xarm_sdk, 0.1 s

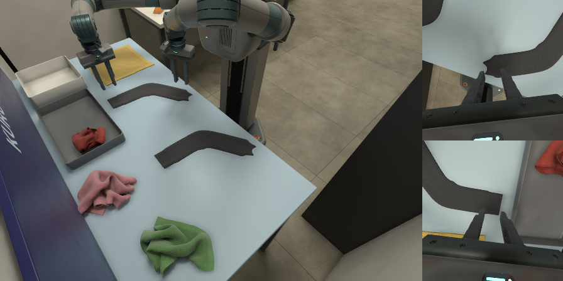R 574 -268 102, 0 0 -100, 97 -23 0, 40. L 350 -37 104, 0 0 -100, 34 -94 0, 40. Base. Camera 944 610 765, -48 -39 -79, -63 78 0
right.set_servo_cartesian([574.4, -267.7, 101.8, 180.0, 0.2, 76.9])
right.set_gripper_position(266)
left.set_servo_cartesian([350.0, -36.6, 103.7, -179.9, -0.2, 19.6])
left.set_gripper_position(268)
base.move(0.0, 0.0, 0.0)

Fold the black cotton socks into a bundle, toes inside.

right.set_servo_cartesian([573.9, -267.2, 101.9, 180.1, 0.2, 77.0])
left.set_servo_cartesian([345.8, -45.7, 103.0, -179.9, -0.1, 20.0])
base.move(0.0, 0.2, 0.0)
